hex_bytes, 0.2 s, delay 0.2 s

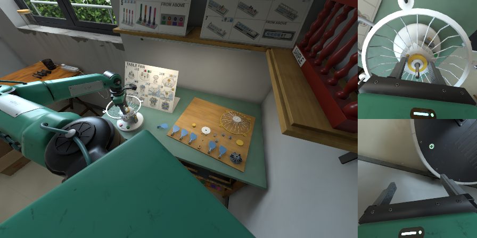R 120 1035 -390, -1 100 1, -8 -1 100, 110. L -335 559 575, 0 100 0, 13 0 -99, 56. Base. Head 46 49. Camera 1470, 0 75 66, 100 0 0

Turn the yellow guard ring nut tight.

8008008008008008000008008008007FB802835AE8800800800800800
